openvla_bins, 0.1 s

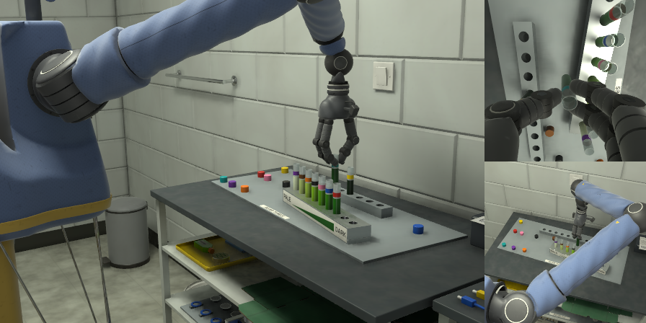R 265 -12 1616, 1 98 22, -92 10 -38, 7, tips 0 -15 176, 15 15 178, -15 15 178. Camera 523, -3 -97 -22

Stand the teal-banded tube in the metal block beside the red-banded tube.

131 132 110 128 130 129 0 128 128 128 128 128 128 128 128 128
